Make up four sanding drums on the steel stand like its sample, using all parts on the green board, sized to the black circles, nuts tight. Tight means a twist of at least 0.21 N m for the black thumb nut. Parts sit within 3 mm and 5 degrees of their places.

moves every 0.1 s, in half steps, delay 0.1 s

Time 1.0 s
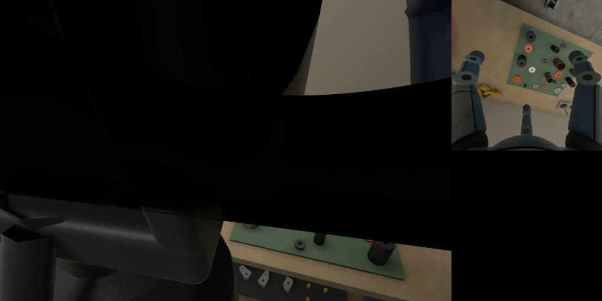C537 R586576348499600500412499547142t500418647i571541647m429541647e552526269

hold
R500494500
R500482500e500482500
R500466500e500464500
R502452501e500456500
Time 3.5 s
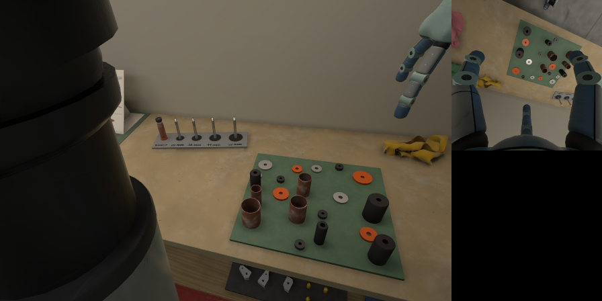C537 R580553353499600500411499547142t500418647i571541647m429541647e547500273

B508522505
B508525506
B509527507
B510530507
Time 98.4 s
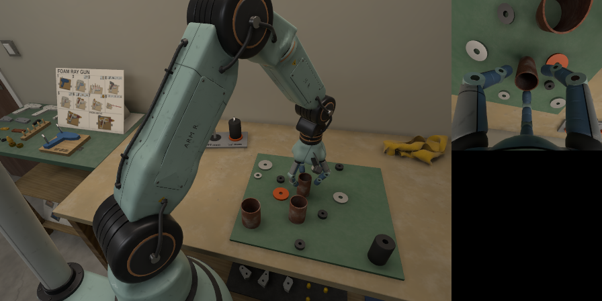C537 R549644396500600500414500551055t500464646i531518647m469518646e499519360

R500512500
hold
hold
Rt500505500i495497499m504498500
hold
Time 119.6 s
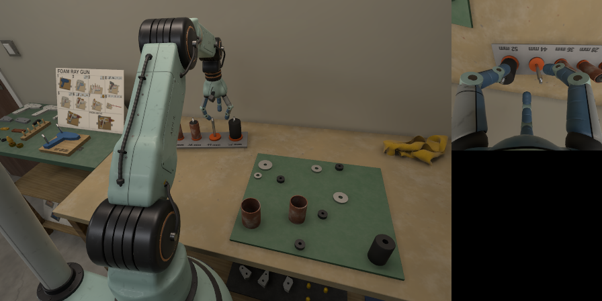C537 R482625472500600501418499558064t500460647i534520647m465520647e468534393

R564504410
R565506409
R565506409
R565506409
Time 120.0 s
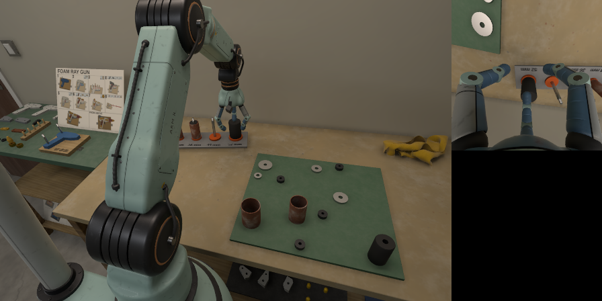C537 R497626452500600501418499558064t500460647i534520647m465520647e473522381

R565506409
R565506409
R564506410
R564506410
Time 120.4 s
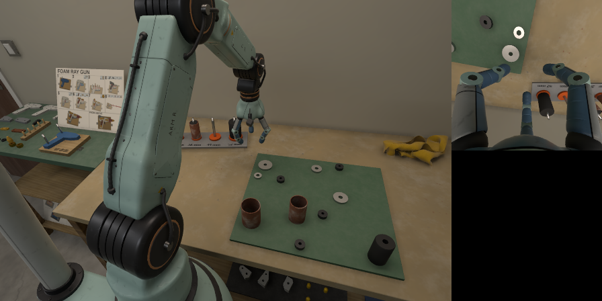C537 R512628432499600501419499558064t500460647i534520647m465520647e478515370

R565506409
R565506409
R564506410
R564506410
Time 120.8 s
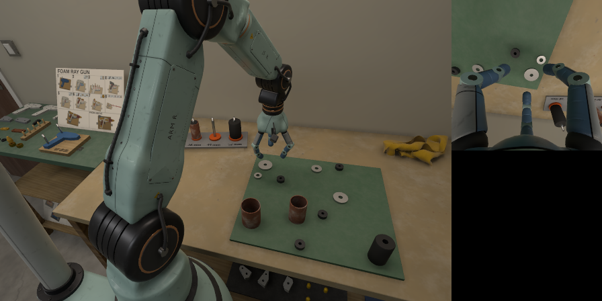C537 R527629413499600501419499558064t500460647i534520647m465520647e483511361

R565506409497500498500
R564506410
R564506410
R564506410
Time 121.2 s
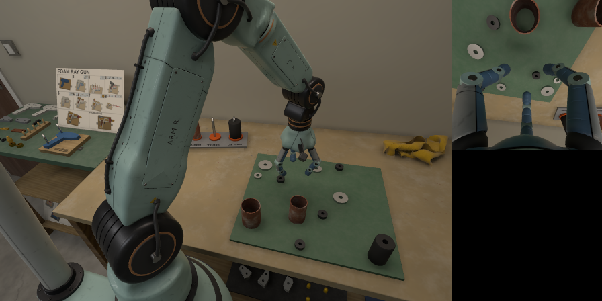C537 R541630393500600500419499558064t500460647i534520647m465520647e489510354

R565504409
R565506409
R564506410
R564506410
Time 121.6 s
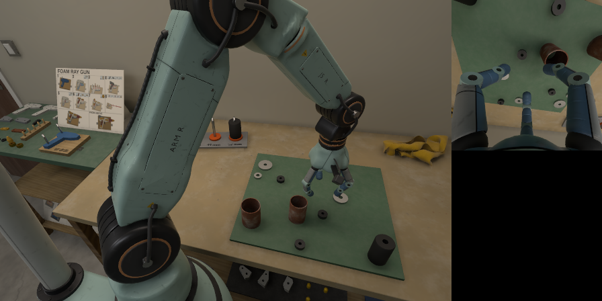C537 R556632373500600501419499558064t500460647i534520647m465520647e496510347

R564506410
R564506410
R564506410
R557506418
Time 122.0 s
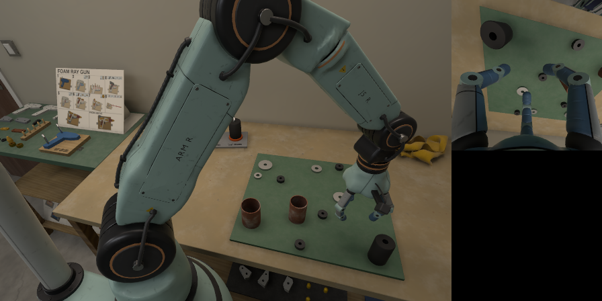C537 R571633353500600501419499558064t500460647i534520647m465520647e505513340

R551506428
R537504447
R524502468
R511500486
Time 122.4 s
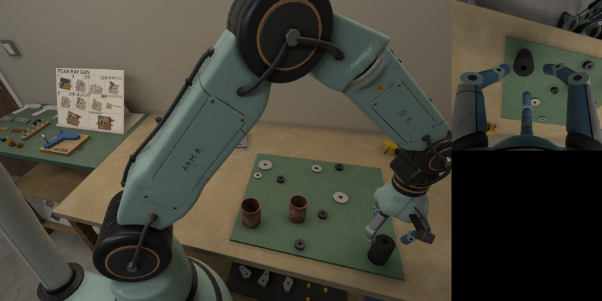C537 R581634339500600501419499558064t500460647i534520647m465520647e512517334

hold
R500500500
hold
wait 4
R500516500t500503499i496498499m504498499
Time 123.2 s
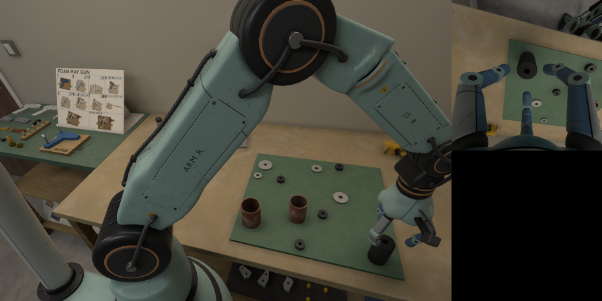C537 R582634338500600500419500558064t500460647i534520647m465520647e513518333

R500534500t500508498i490494497m510494497
R500546500t500503500i495497499m505497499
R500548500t500508499i490495498m510494498
R500538500t500497501i504503501m496502501
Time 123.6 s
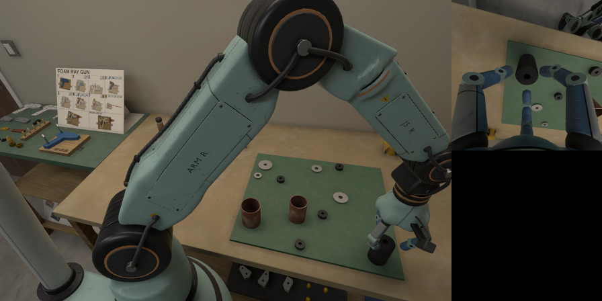C537 R582640338500600500419500558050t500466645i528516645m472516645e516520333

R500526500i505503501
R500512500500500500500i508504502
Ri504502501m497502501
hold
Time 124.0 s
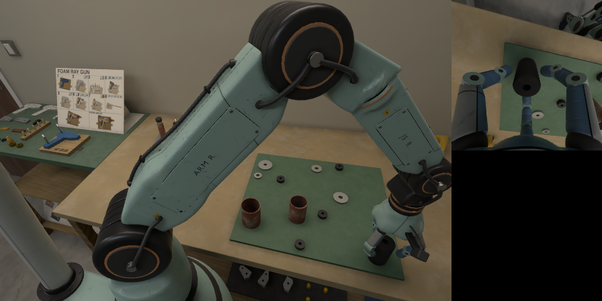C537 R581646338500600500419500558056t500463646i531518646m469518646e519523334

hold
Rt500504500i495497500m504498500
hold
Rt500505500m504497500
Rt500504500i495497500m504497500
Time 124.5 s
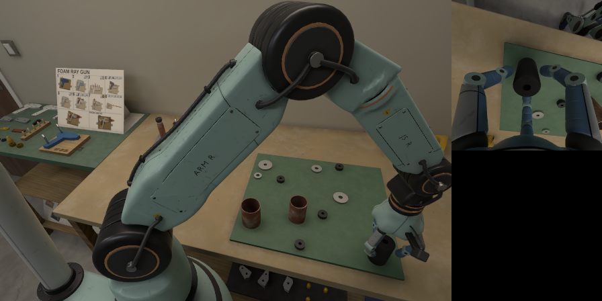C537 R582646338500600500419500558051t500466646i529517647m471517646e519523334

Rt500504500i495497500m504498500
Rt500504500i495497500m504498500
Rt500504500i499500500m504498500
Rt500504500m504498500
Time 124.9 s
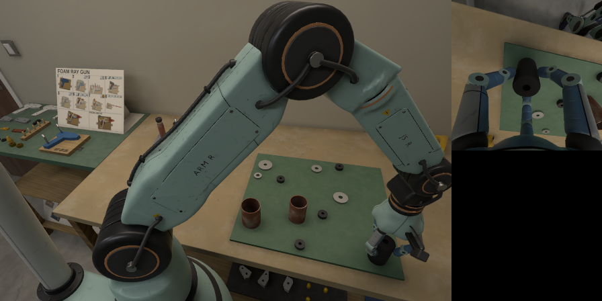C537 R581646338500600500419500558042t500471646i525514647m475514647e519523334

Rt500503499i494496498m505497499
Rt500511495i482489492m514491493
Rt500515494i477487489m519489490
Ri479488490
R500498500t500515494i479488490m519490491
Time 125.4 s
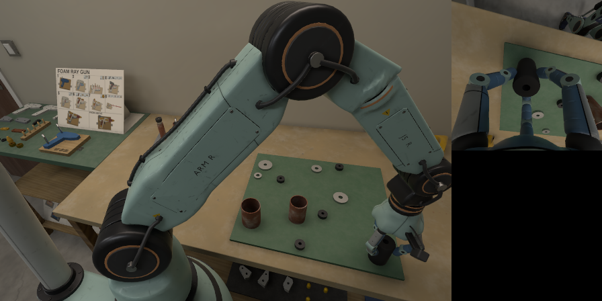C537 R582646338500600500419500558037t500473646i523513646m477513646e519523334

R500494500t500514495i481489491m518491492
R500486500
R500478500
R500464500
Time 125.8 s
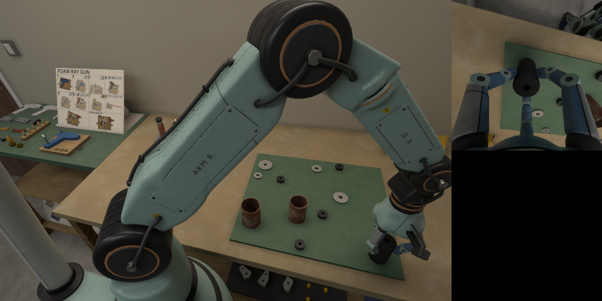C537 R582644338500600500419500558037t500473646i523513646m477513646e518523334

R500444500t500515494i480488490m519490491
R495426504t500517493i477487488m522488489
R490410513t500519492i475485486m524487487
R475420534t500520491i474485485m525486486
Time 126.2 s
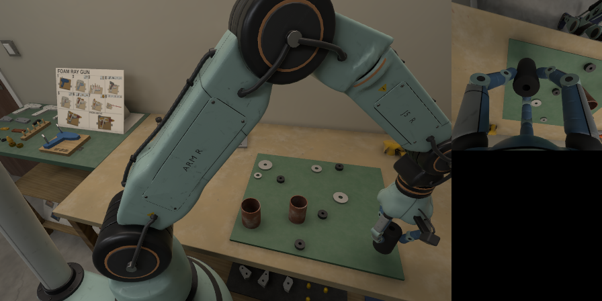C537 R581631339500600500419500558037t500473646i523513646m478513646e513517333

R455450562
R443474582
R440488587
R437494588
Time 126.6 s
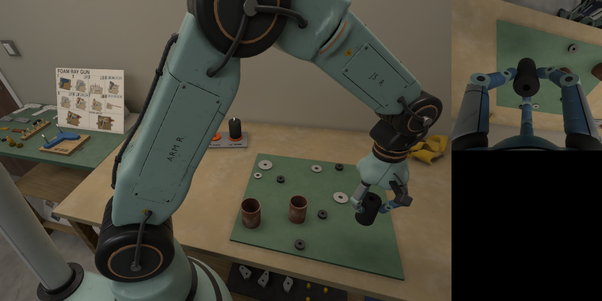C537 R571621353500600500419500558036t500473646i522513646m478513646e501510337

R438496586
R437494588
R436496590
R440494587
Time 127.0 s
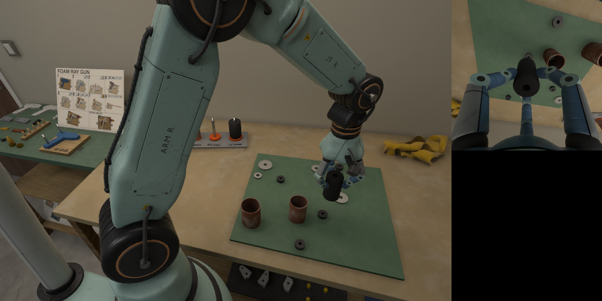C537 R556620372501600499419501558036t500474646i522513646m478513646e492507343

R438496586
R437494588
R437494588
R440494587
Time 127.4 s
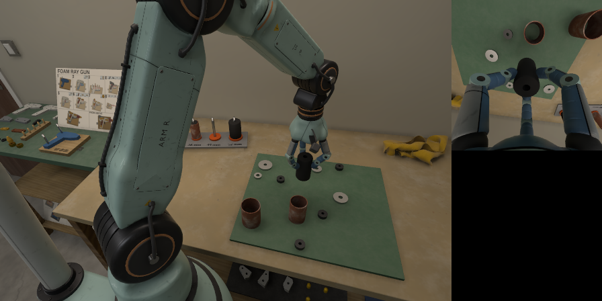C537 R542619391500600499419501558036t500474646i522513646m478513646e486506348

R440496587
R437496588
R437494588
R438494586
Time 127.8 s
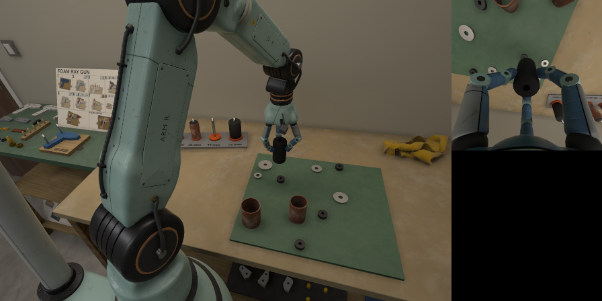C537 R528618410500600499419501558036t500474646i522513646m478513646e481507354

R439494589
R437496588
R437496588
R437496588
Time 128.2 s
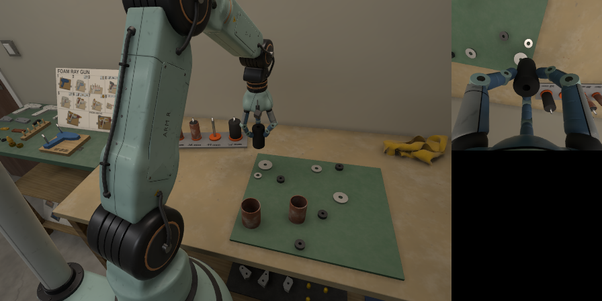C537 R514617429500600499419501558036t500474646i522513646m478513646e477510362

R439494589
R437494588
R438496586
R438496586
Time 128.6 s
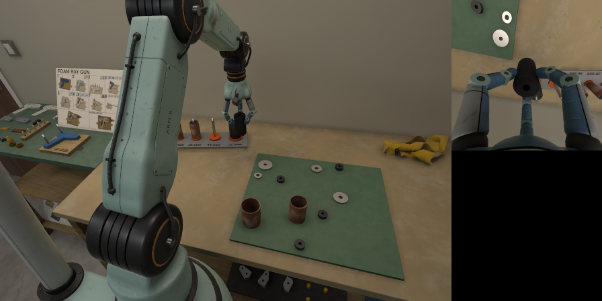C537 R499616448500600499419501558036t500474646i523513646m478513646e474515373

R438494586
R438494586
R440496587
R442496584
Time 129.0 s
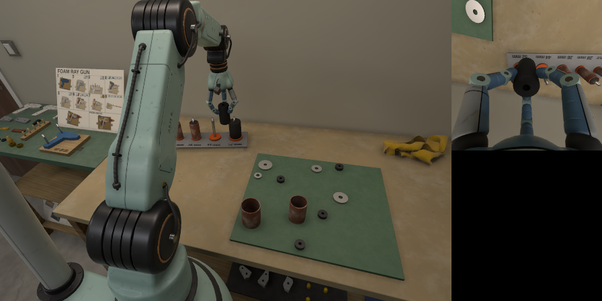C537 R485614467500600499419501558036t500474646i523513646m478513646e469525384

R448496574
R458496557
R472498539
R485498521
